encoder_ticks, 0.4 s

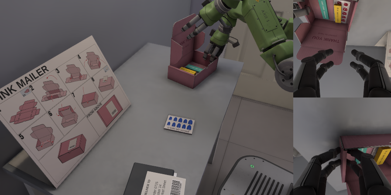R joints -11 -26 62 68 39 -108 -44, 490 -100 46, 23 13 -97, -1 99 13, 3, tips 18 -8 145, 18 11 146, -18 11 146, -18 -8 145. L joints -22 -35 64 102 21 -108 -32, 509 92 249, 70 -2 -72, -7 99 -10, 45, tips 18 31 147, 18 -31 147, -18 -31 147, -18 30 146. Torso joints 715. Base. Camera 62 924 612, 50 -62 -60, -78 -63 0
1928,1749,2752,2817,2496,820,1545,3,18,-8,145,18,11,146,-18,11,146,-18,-8,145,1803,1655,2779,3206,2287,819,1679,45,18,31,147,18,-31,147,-18,-31,147,-18,30,146,715,0,0,2048

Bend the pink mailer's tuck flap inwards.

1930,1750,2750,2816,2496,824,1542,0,18,13,134,18,-25,122,-18,-25,122,-18,22,127,1734,1732,2782,3144,2231,808,1637,45,18,31,147,18,-30,146,-18,-31,147,-18,30,146,715,0,0,2048
